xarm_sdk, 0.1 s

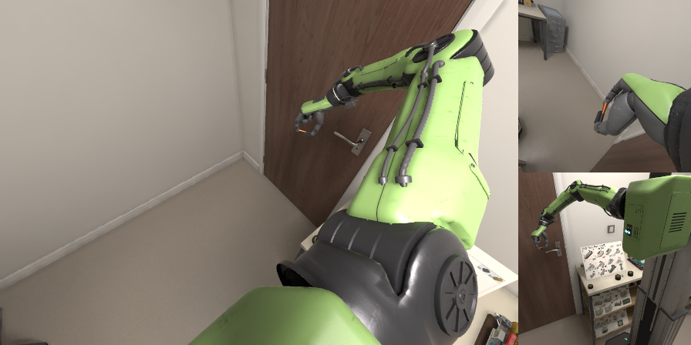R 453 -536 366, -4 13 -99, 84 54 4, 26, tips 15 19 124, 15 74 125, 6 45 62, -10 43 56. Base. Head -38 52. Camera 111 -46 842, 48 -38 -79, -61 -79 0
arm.set_servo_cartesian([453.4, -535.5, 366.0, 177.6, -7.6, 123.0])
arm.set_gripper_position(226)
arm.move_thumb(15.1, 18.9, 124.3)
arm.move_index(15.2, 73.9, 125.2)
arm.move_middle(6.4, 44.9, 62.2)
arm.move_ring(-9.9, 43.3, 55.8)
base.move(0.0, 0.0, 0.0)
head.move(-37.9, 52.1)

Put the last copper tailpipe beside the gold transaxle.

arm.set_servo_cartesian([453.1, -537.1, 365.6, 177.6, -7.7, 123.0])
arm.set_gripper_position(94)
arm.move_thumb(17.1, 39.4, 119.4)
arm.move_index(17.8, 53.1, 120.2)
arm.move_middle(6.4, 44.9, 62.1)
arm.move_ring(-9.9, 43.4, 55.8)
base.move(-0.1, 0.0, -5.4)
